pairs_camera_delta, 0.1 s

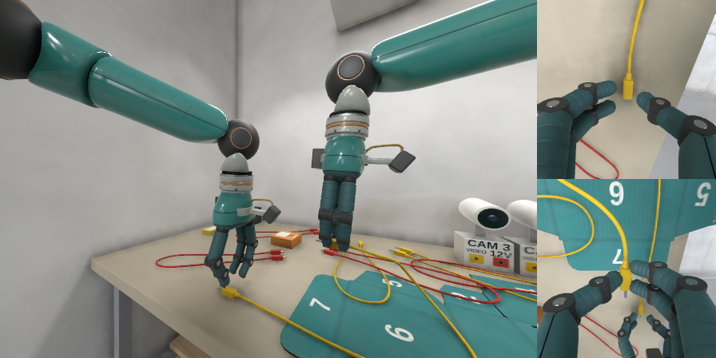R 102 87 270, -9 100 2, -45 -2 -89, 6, tips 0 -13 144, 12 11 146, -12 10 146. L -66 167 323, -6 100 5, -45 2 -89, 21, tips 0 19 145, 12 -18 146, -12 -19 146. Base. Head 7 0. Camera 1061, 0 -100 0

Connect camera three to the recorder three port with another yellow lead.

R: position x=+0 y=+0 z=+0 grip=-6 thumb thumb_x=+0 thumb_y=+19 thumb_z=-10 index index_x=+0 index_y=-14 index_z=-6 middle middle_x=+0 middle_y=-16 middle_z=-7 | L: position x=+0 y=+20 z=+0 rotation rx=-0.1 ry=-0.2 rz=+0.2 grip=+1 thumb thumb_x=+0 thumb_y=+0 thumb_z=+0 index index_x=+0 index_y=+0 index_z=+0 middle middle_x=+0 middle_y=+0 middle_z=+0 | base forward=+0 left=+0 turn_left=+0.0
